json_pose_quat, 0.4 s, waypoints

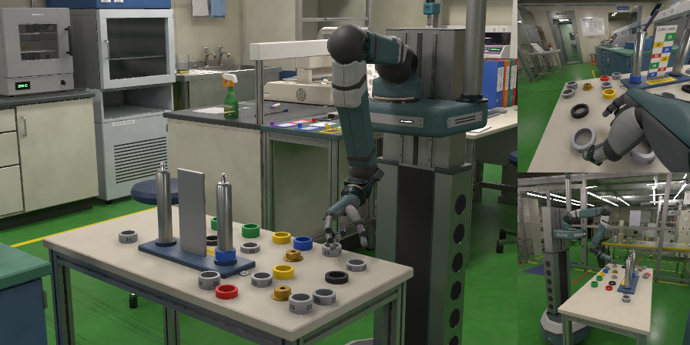R 444 141 51, 33 62 -71, 88 -47 0, 44, tips 16 6 125, 15 87 126, 6 44 74. Base. Camera 1730 1159 593, -68 -70 -22, -72 70 -1
{"arm": {"position": [0.444, 0.141, 0.051], "rotation": [0.196, -0.793, -0.476, -0.326], "gripper": 0.044, "thumb": [0.016, 0.006, 0.125], "index": [0.015, 0.087, 0.126], "middle": [0.006, 0.044, 0.074]}, "base": [0.000, 0.000, 0.000]}

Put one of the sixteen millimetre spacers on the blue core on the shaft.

{"arm": {"position": [0.446, 0.153, 0.041], "rotation": [0.197, -0.792, -0.476, -0.326], "gripper": 0.040, "thumb": [0.015, 0.010, 0.125], "index": [0.015, 0.083, 0.126], "middle": [0.006, 0.043, 0.073]}}
